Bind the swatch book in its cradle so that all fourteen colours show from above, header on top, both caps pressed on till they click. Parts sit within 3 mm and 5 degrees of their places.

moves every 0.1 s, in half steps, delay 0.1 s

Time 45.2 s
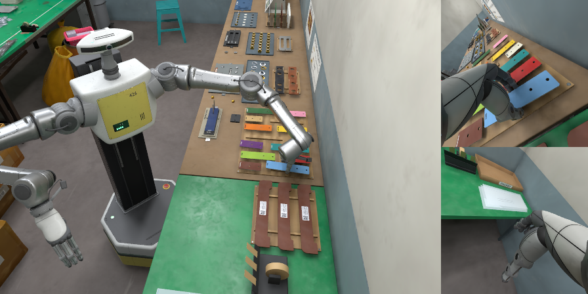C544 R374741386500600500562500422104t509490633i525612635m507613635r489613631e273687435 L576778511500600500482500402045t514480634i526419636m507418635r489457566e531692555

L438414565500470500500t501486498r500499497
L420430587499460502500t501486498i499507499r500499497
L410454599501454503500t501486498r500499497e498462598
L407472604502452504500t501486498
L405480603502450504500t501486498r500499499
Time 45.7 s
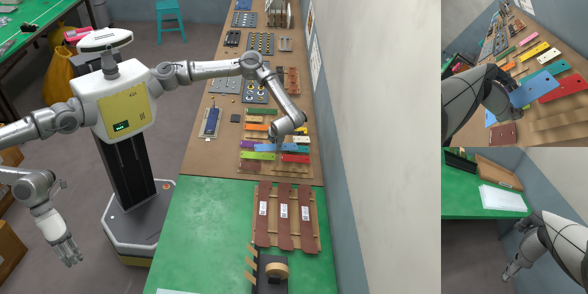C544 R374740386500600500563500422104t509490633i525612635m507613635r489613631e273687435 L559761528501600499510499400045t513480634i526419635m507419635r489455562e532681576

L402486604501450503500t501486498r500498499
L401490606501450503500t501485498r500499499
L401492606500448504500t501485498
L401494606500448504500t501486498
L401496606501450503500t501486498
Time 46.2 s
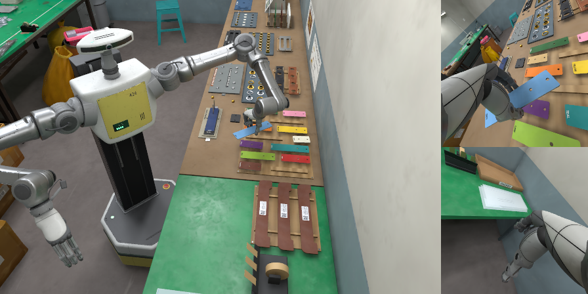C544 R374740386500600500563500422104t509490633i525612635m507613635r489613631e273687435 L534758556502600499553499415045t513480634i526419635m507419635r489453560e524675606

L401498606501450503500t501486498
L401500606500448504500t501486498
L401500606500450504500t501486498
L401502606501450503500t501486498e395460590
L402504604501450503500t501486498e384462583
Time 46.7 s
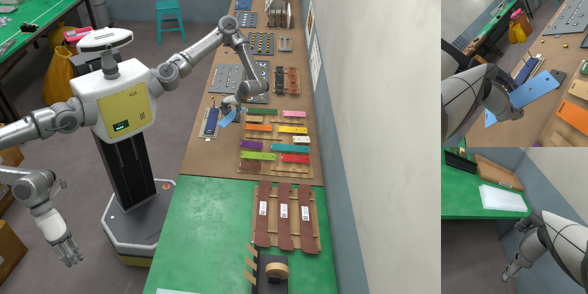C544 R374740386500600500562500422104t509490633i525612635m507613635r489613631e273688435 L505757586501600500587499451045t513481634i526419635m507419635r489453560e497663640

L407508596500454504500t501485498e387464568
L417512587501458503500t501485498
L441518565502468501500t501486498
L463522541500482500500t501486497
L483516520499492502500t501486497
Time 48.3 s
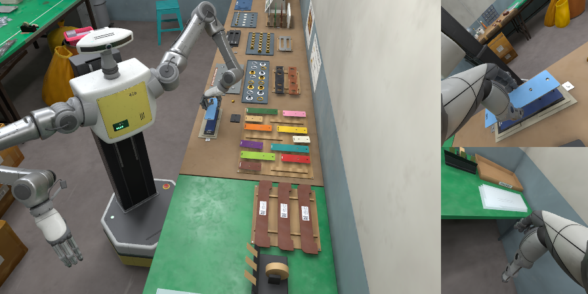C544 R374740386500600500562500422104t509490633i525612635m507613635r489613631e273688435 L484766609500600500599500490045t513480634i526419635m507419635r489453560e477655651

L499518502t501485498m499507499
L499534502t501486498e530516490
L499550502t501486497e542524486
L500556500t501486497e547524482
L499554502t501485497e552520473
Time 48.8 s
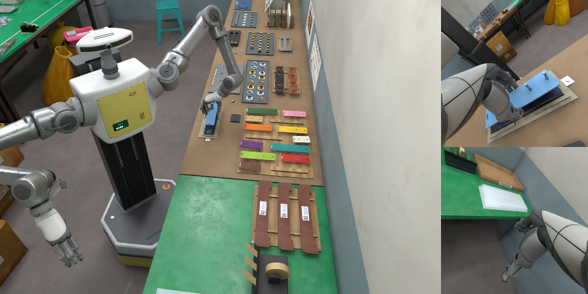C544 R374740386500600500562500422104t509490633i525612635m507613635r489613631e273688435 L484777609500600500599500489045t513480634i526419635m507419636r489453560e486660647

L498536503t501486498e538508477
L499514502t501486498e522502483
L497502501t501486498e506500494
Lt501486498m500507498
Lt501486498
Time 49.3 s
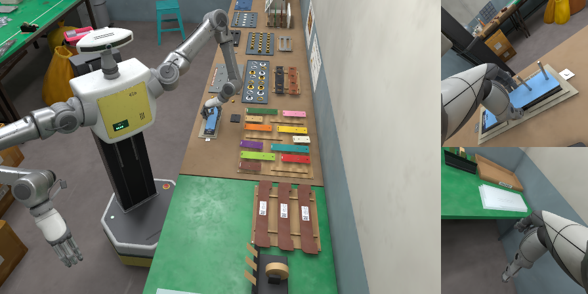C544 R374740386500600500562500422104t509490633i525612635m507613635r489613631e273688435 L484782609500600500599500489045t513481634i526419635m507419636r489453560e492661644

Lt501486498
Lt501489498i499505499m500505498
Lt500496500i500502500m500502500
L499502502t500501500i500499500m500500501
Lm500499500
L499498502i500499500
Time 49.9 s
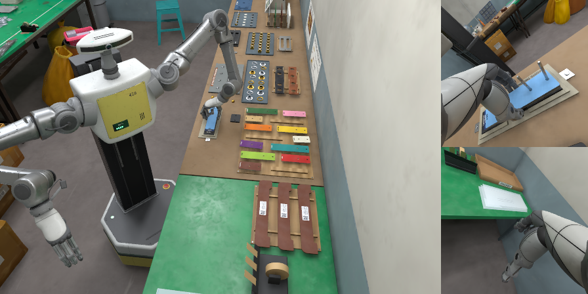C544 R374740386500600500562500422104t509490633i525612635m507613635r489613631e273688435 L484782609500600500599500489048t513482634i526418636m507418636r489453560e492661644

L500492500t500501500i500499500m500499500
L500486500t500503500i500497500m500497500
L500466500t499506500i500494500m500493500r500501503
L508444495500504500500t499507500i500492500m500492500r500501505
L535432477500518500500r500501506
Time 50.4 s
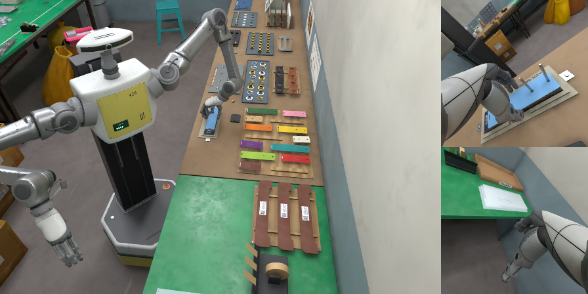C544 R374740386500600500562500422104t509490633i525612635m507613635r489613631e273688435 L484777609500600500599500489058t512487634i526413636m507412636r489454562e486658646

L569430458500532500500t500502500r500501506
L594446443502542501500r500501505e553528476
L607466435503548499500r500501504
L612480431501550498500
L610488429500552500500
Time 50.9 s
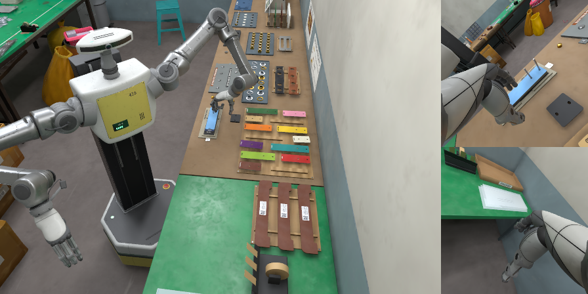C544 R374740386500600500562500422104t509490633i525612635m507613635r489613631e273688435 L506763596500600500590501456065t512490634i526409636m507409636r489456570e499663638

L610492429498552499500
L610494429499552497500
L610496429499552497500
L610500429501552498500
L610502429500552496500e555528412
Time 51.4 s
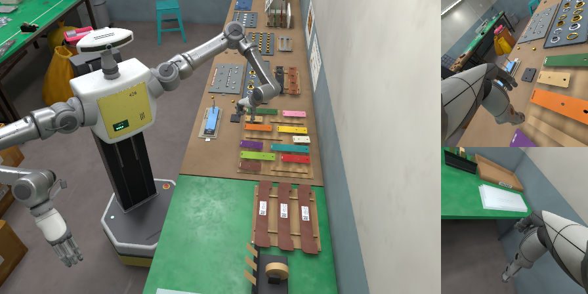C544 R374740386500600500562500422104t509490633i525612635m507613635r489613631e273688435 L536761577498600500560501420065t512490634i526409636m507409636r489456571e518673618

L610504429500552496500e548524412
L610506429499552497500e542524410
L610514429499552497500e536528412
L609520431500550496500e531526409
L604530435500548496500
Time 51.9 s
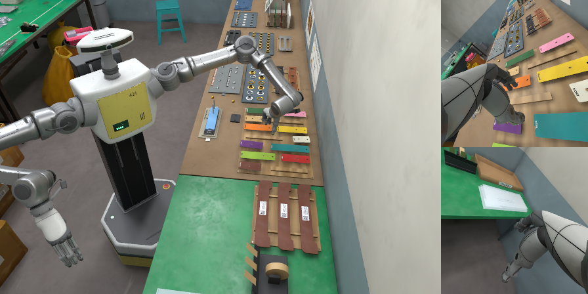C544 R374740386500600500562500422104t509490633i525612635m507613635r489613631e273687435 L562763560498600500521500402065t512490634i526409636m507409636r489456571e527679600

L589546445500542496500
L567558457499534497500
L539556475498520496500
L516546489498510496500
L504526498
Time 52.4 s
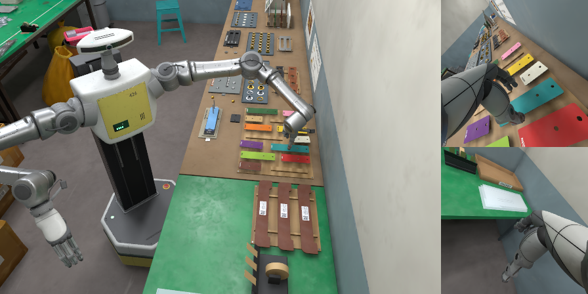C544 R374740386500600500562500422104t509490633i525612635m507613635r489613631e273687435 L583776547498600500489500401065t512490634i526409636m507409636r489456571e532688581

L500510500
hold
hold
hold
L501512503t500498500i500502500m500502500
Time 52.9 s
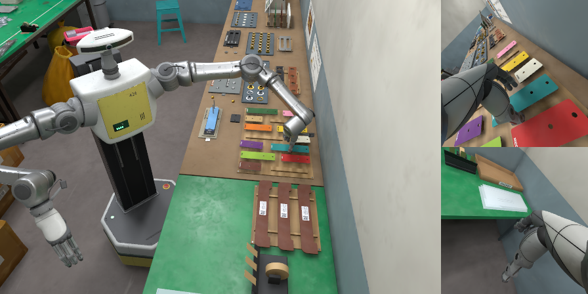C544 R374740386500600500562500422104t509490633i525612635m507613635r489613631e273687435 L584780547500600500487500401065t512490634i526409636m507409636r489456571e532690580

L501526503t501495500i500505500m500506500
L500520500t501492500i500508500m500509500
L500506500t502490500i500510500m500506500
L499498502t501496500i500505500m500506500
Lt500501500i500501500m500505500
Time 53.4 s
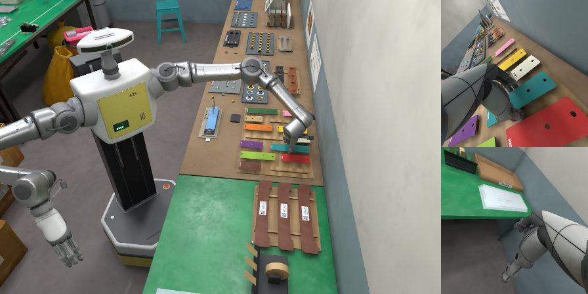C544 R374740386500600500562500422104t509490633i525612635m507613635r489613631e273687435 L584784547500600500487500401048t513482634i526418636m507417636r489456571e532692579

Lt500496499i499502499m500503499
Lt501489498i499505499m499503498r500500497
L499492502t501484498i499506499m499505498
L497484501t501486498r500500497
L495458504t501486498i500508499m500507498r500500497
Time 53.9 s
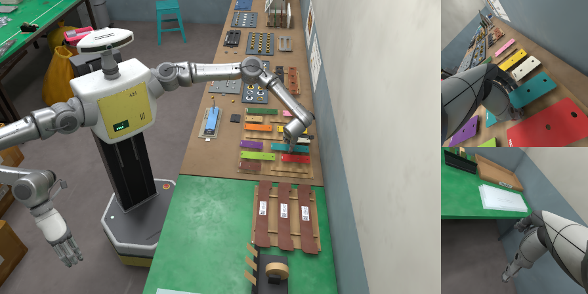C544 R374740386500600500562500422104t509490633i525612635m507613635r489613631e273687435 L584782547500600500487500401046t514480634i525419635m506419635r489456568e532691580

L488430509500496500500t500486498r500500497
L458412526500482500500t500486498r500500497
L428412544500468500500t500486498i499508499m500507499r500499497
L404430563500456500500t500486498r500499497
L389452572501450503500t500486498r500499497
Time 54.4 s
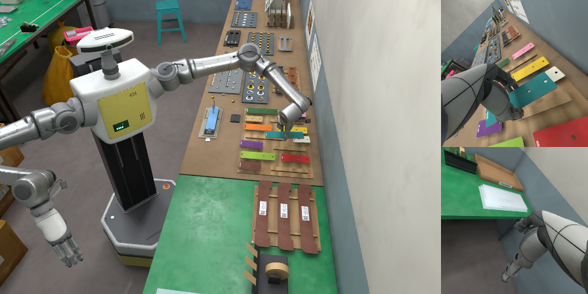C544 R374740386500600500563500422104t509490633i525612635m507613635r489613631e273687435 L571763556501600499508499400046t513481634i526419635m507419635r489455563e529679595

L384470576501448503500t500486498r500499498
L381482577501446503500t500485498r500499499
L380488576500444504500t500485498i499507499r500499499
L379490578500444504500t500485497
L379492578500446504500t500485497
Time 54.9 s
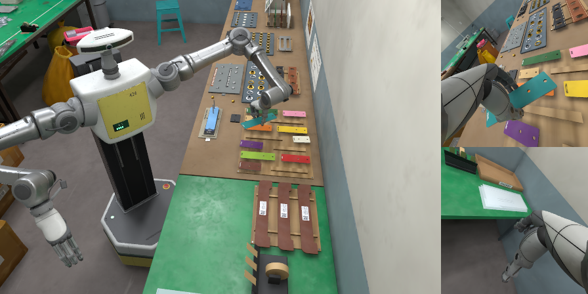C544 R374740386500600500562500422104t509490633i525612635m507613635r489613631e273687435 L539758576502600500555499416045t513481634i526419635m507419635r489454560e517672620

L379496578500446504500t500486497
L379498578500444504500t500486498
L379500578500444504500t500486498e414466578
L379502578501446503500t500486498
L380504576501446503500t500486498
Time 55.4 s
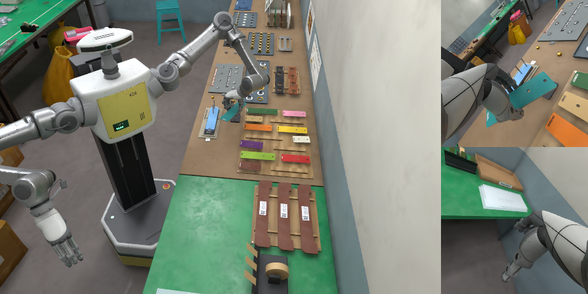C544 R374740386500600500562500422104t509490633i525612635m507613635r489613631e273688435 L507758596501600500588499452046t513481634i525419635m507419635r489454560e495662642

L386508573500448504500t500486498e394462557
L400512562499454502500t500486498e401468545
L426518546499466502500t500486498e431478528
L453522530499480502500t500486498
L477516514501490503500t500486498
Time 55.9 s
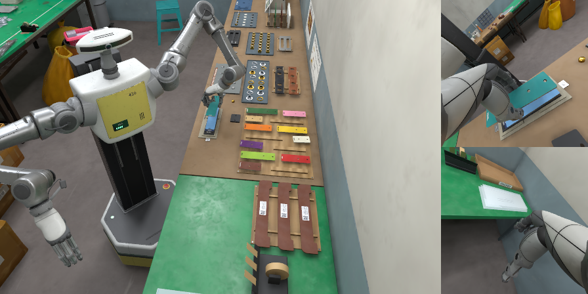C544 R374740386500600500562500422104t509490633i525612635m507613635r489613631e273688435 L485761609501600500599499485046t513481634i525419635m507419635r489454560e475655651

L491506506t500486498
Lt500486498
Lt500486498
Lt500486498
L499500502t499486498
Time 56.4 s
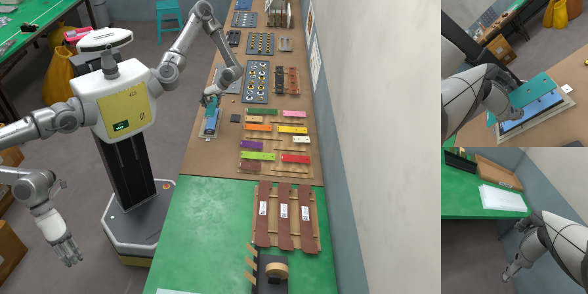C544 R374740386500600500562500422104t509490633i525612635m507613635r489613631e273688435 L484762611500600500599500488046t513481634i525419635m507419635r489454560e473654652

Lt499486498
L501508503500498500500t499486498
L502518504t499486498
L501518503498498499500t499486498
L499512502t499486498
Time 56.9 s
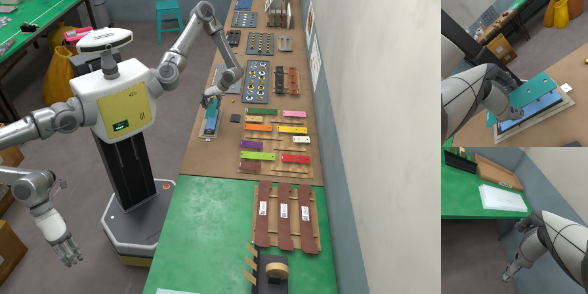C544 R374740386500600500562500422104t509490633i525612635m507613635r489613631e273688435 L484766611500600500599500489046t513481634i525419635m507419635r489454560e476655651

L499512502t499486498
L499518502t499486497
L499534502t499486497
L499548502t499486498
L500552500t499486498
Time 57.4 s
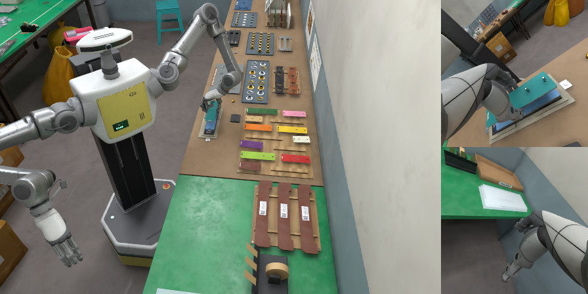C544 R374740386500600500562500422104t509490633i525612635m507613635r489613631e273688435 L484773611500600500599500489046t513481634i525419635m507419635r489454560e482658648

L499550502t499486498
L499532502t499486498
L497514501t499486498
Lt499486498
Lt499486498e507498493
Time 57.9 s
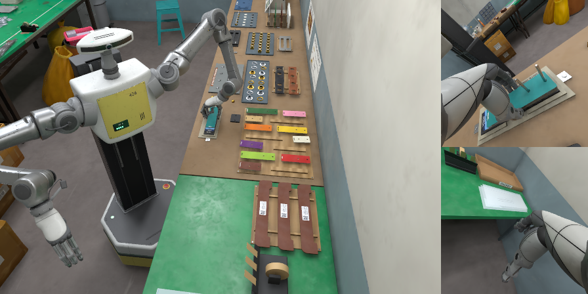C544 R374740386500600500562500422104t509490633i525612635m507613635r489613631e273688435 L484781611500600500599500489045t513481634i525420635m507419635r489454560e489660645

Lt499485498
Lt499485498
Lt499485498
L499500502t499489498i500505499m500505499
Lt500496500i500502500m500502500
L499502502t500501500i500499500m500499500
hold
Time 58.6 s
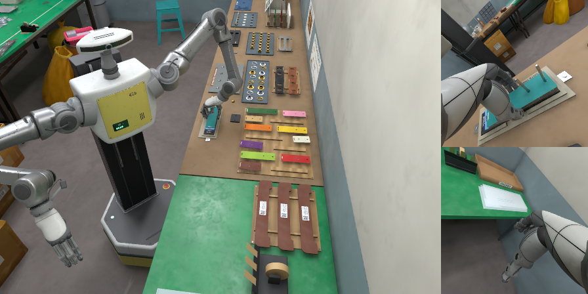C544 R374740386500600500562500422104t509490633i525612635m507613635r489613631e273688435 L484781611500600500599500489047t513482634i526419635m507419636r489454560e490660644

L500498500i500499500m500499500
L500494500t500501500i500499500m500499500
L499486502t500503500i500497500m500497500
L498462503t499506500i500494500m500493500r500501503
L502436501500502500500t499507500i500492500m500492500r500501506
